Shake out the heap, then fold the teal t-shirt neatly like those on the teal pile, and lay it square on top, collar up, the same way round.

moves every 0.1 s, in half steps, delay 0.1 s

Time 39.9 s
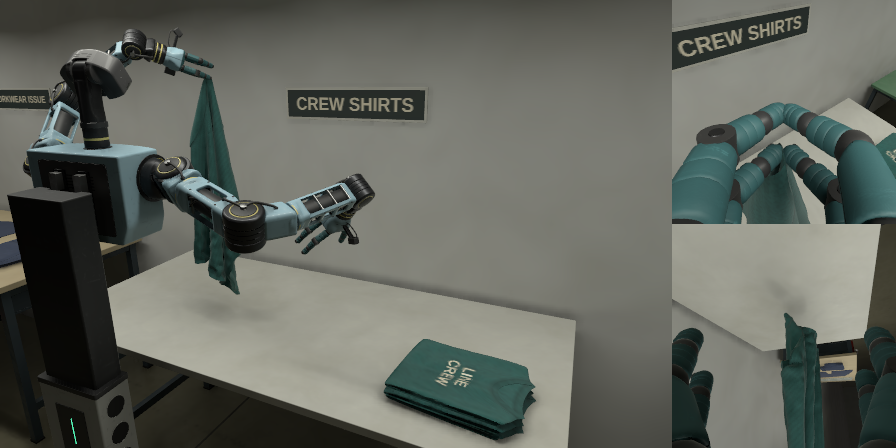C517 R488607570456574551425500434112t519434631i519566631m481566631r481434631e448574501 L398496654584534542545500410000t519504631i519496633m481493633r481506633e286515648

L496450497
L500380491
L497386490
L497446493
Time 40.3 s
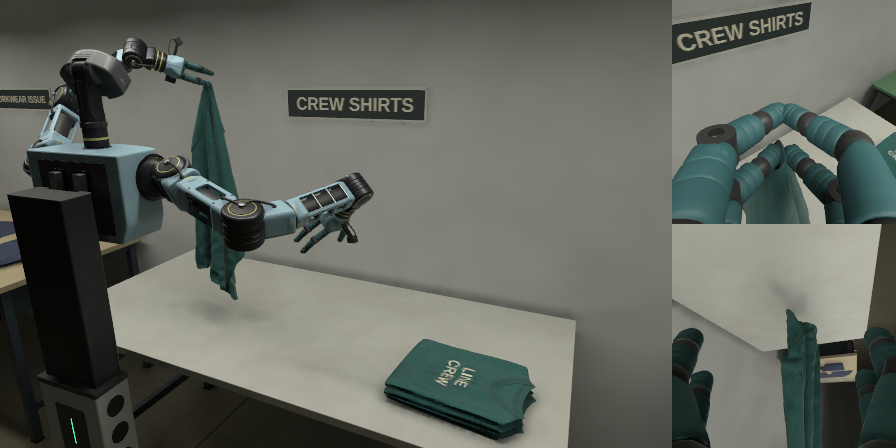C517 R487607571456574550425500434112t519434631i519566631m481566631r481434631e448574501 L397495655584534541544500410000t519504631i519496633m481493633r481506633e287515648

L494546501
L492616506e460538528
L491612504
L493554499
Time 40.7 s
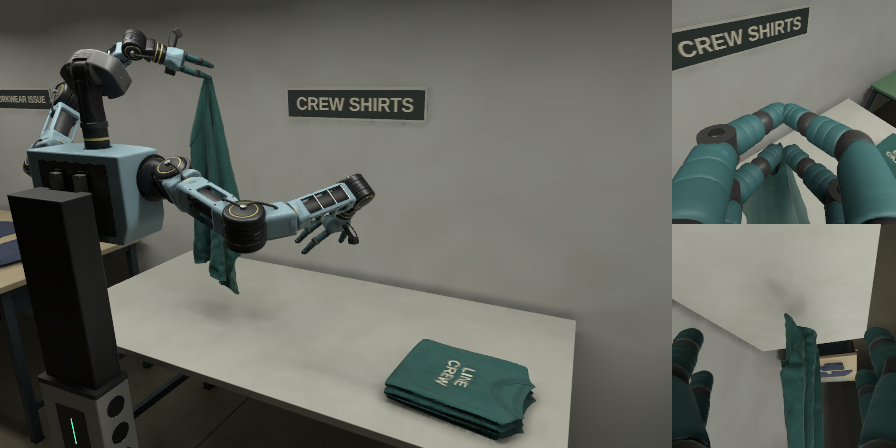C517 R488607571456574551425500434112t519434631i519566631m481566631r481434631e448574501 L398496654584534542544500410000t519504631i519496633m481493633r481506633e286516648

L497450495
L500380491
L497384490
hold
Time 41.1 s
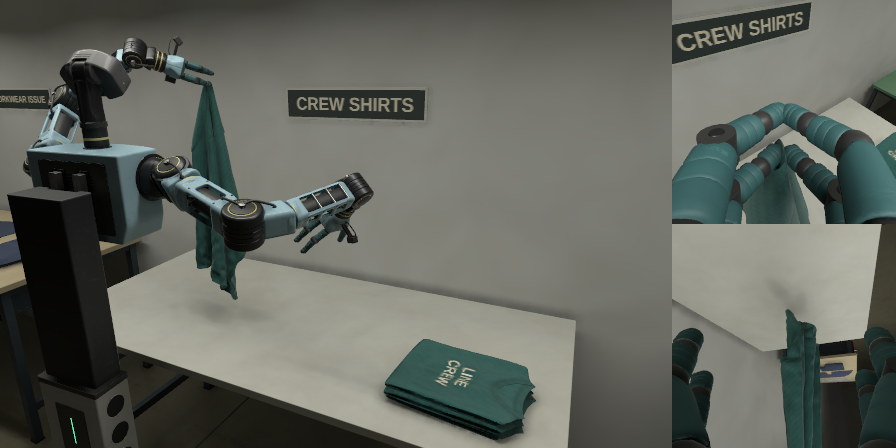C517 R487607571456574550425500434112t519434631i519566631m481566631r481434631e448574501 L397495655584534541544500410000t519504631i519496633m481493633r481506633e287515647

L493480499
hold
hold
hold
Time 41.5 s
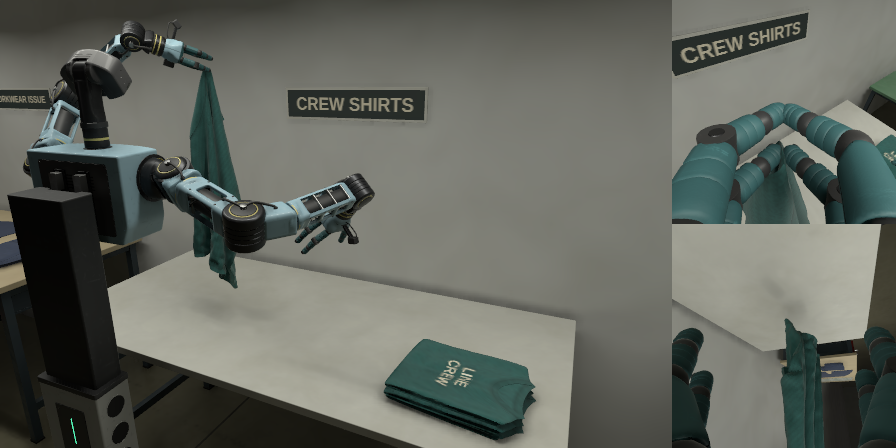C517 R487607571456574550425500434112t519434631i519566631m481566631r481434631e448574501 L397487654584534541544500410000t519504631i519496633m481493633r481506633e289512645

hold
hold
Lr500459467
hold
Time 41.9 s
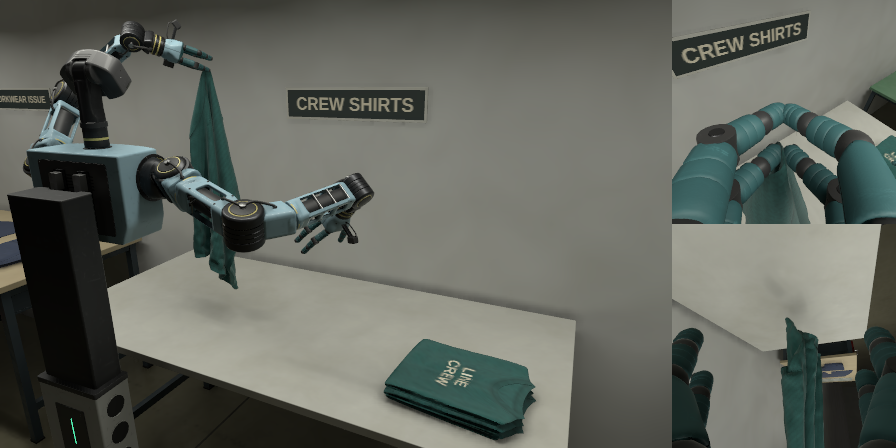C517 R487607571456574550425500434112t519434631i519566631m481566631r481434631e448574501 L397487654584534541544500410000t519504631i519496633m481493633r481506633e289512645

hold
hold
hold
hold
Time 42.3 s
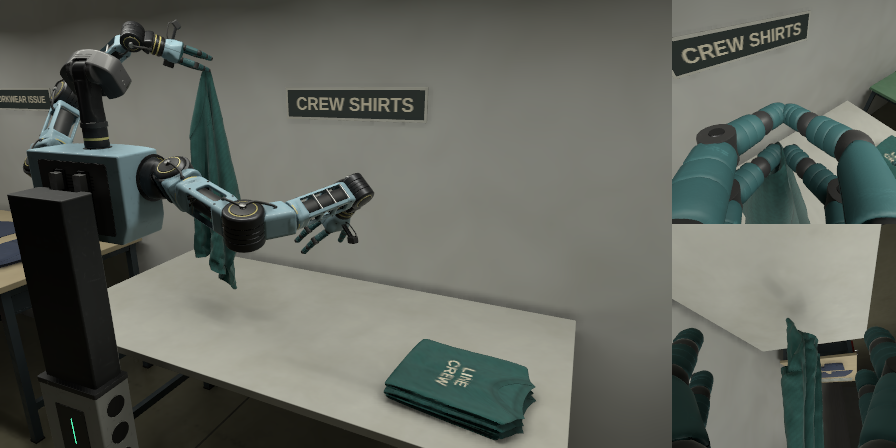C517 R487607571456574550425500434112t519434631i519566631m481566631r481434631e448574501 L397487654584534541544500410000t519504631i519496633m481493633r481506633e289512645

hold
hold
hold
hold
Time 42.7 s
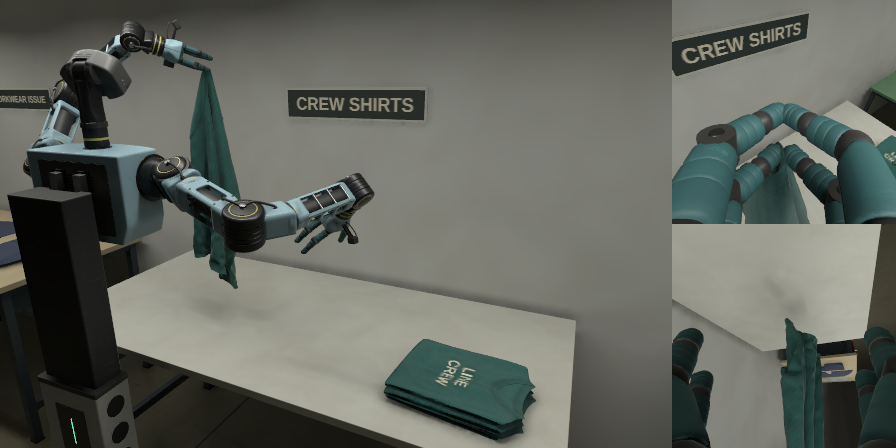C517 R487607571456574550425500434112t519434631i519566631m481566631r481434631e448574501 L397487654584534541544500410000t519504631i519496633m481493633r481506633e289512645

hold
hold
hold
hold
hold
hold
hold
hold
hold
hold
hold
hold
hold
hold
hold
hold
Lr500459467
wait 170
Lm500543465
hold
hold
hold
hold
hold
hold
hold
hold
hold
hold
hold
hold
R488502503500502500500t500501501i500499501m500499501r500501501 L496498502
R480510510501502502500t500501500i500499500m500499500r500501500 L498498505500498500500
R469518519504504503500t500505502i500492503m500492503r500508503 L498500510502496499500
